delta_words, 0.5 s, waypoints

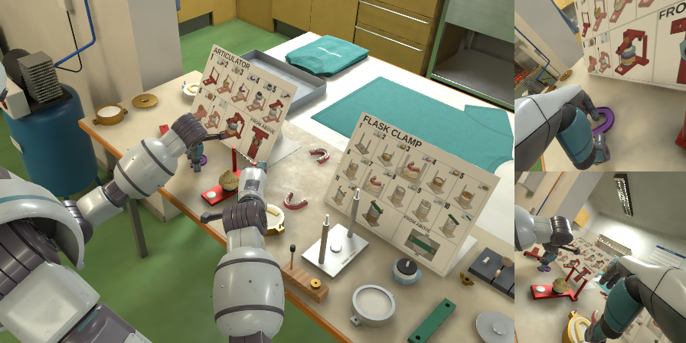R -9 893 963, 10 84 53, 15 -54 83, 94, tips 21 1 153, 30 115 155, 6 115 155. L -212 1045 1280, -1 100 0, 26 0 -96, 15, tips 24 -34 133, 26 -83 135, 8 -54 93. Base. Camera 1051, 0 64 77, 100 0 0

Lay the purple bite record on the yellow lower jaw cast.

R right 0 open 1t500500500i500500500m500500500 L down 4 tipaway 0 open 1t500501500i499500500m500500500 B500499500
